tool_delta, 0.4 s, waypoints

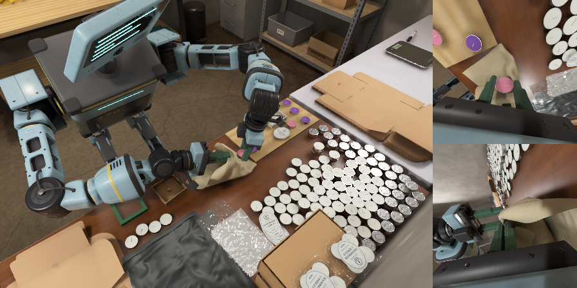R 19 683 536, 92 25 31, -24 97 -8, 3. L 81 689 556, -20 98 -6, 2 -6 -100, 36. Base. Camera 789, -1 76 65, 100 2 0

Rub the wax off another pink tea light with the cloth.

R500500500500500500501 L486503505500500501495
